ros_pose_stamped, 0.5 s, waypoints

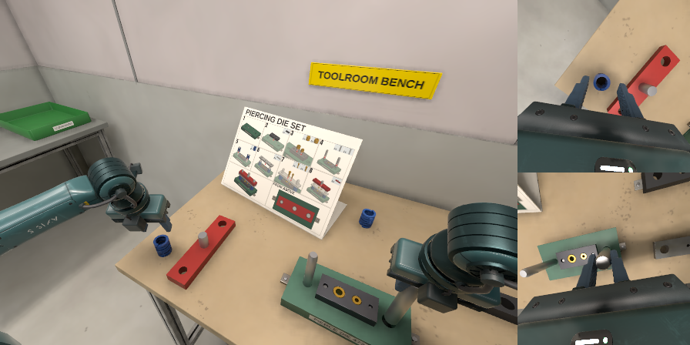R 375 -191 1004, 31 -9 -95, -26 -97 0, 24. L 444 357 951, 32 7 -95, 22 -98 0, 51. Base. Camera 116 19 1388, 80 18 -57, 22 -98 0
right_pose: {position: {x: 0.3754, y: -0.1909, z: 1.0044}, orientation: {x: 0.978, y: -0.129, z: 0.159, w: 0.023}}
right_gripper: {position: 0.0244}
left_pose: {position: {x: 0.4442, y: 0.3572, z: 0.9508}, orientation: {x: -0.981, y: -0.107, z: -0.164, w: 0.017}}
left_gripper: {position: 0.0509}
base: {forward: 0.0000, left: 0.0000, turn_left: 0.000}

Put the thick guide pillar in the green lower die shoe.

right_pose: {position: {x: 0.3754, y: -0.1909, z: 0.9944}, orientation: {x: 0.978, y: -0.129, z: 0.160, w: 0.024}}
right_gripper: {position: 0.0011}
left_pose: {position: {x: 0.4440, y: 0.3567, z: 0.9499}, orientation: {x: -0.981, y: -0.103, z: -0.164, w: 0.016}}
base: {forward: 0.0001, left: 0.0002, turn_left: 0.000}
